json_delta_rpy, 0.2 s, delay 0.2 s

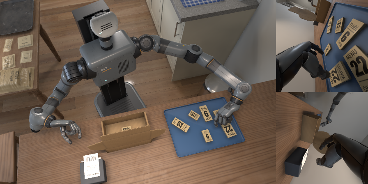R 378 -366 147, 94 3 -34, 2 99 15, 20, tips 17 22 124, 26 71 125, 6 44 75, -13 40 67. L 679 383 72, 55 -16 -82, 11 99 -12, 45, tips 17 -4 124, 27 -87 125, 6 -44 74, -13 -40 67. Base. Camera 786 -188 1147, -43 21 -88, 48 87 -3

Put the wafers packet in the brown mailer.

{"left": {"position": {"x": 6.1, "y": 6.5, "z": -9.6}, "rotation": {"roll": 0.3, "pitch": -1.5, "yaw": 0.0}}}
